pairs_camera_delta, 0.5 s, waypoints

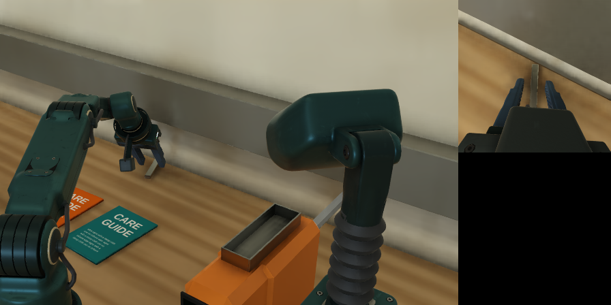R -168 18 1253, 10 44 89, 98 11 -17, 35. Camera 623, 2 -89 -46

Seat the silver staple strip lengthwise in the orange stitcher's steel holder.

position x=+0 y=+9 z=+8 rotation rx=+0.0 ry=+0.4 rz=+0.2
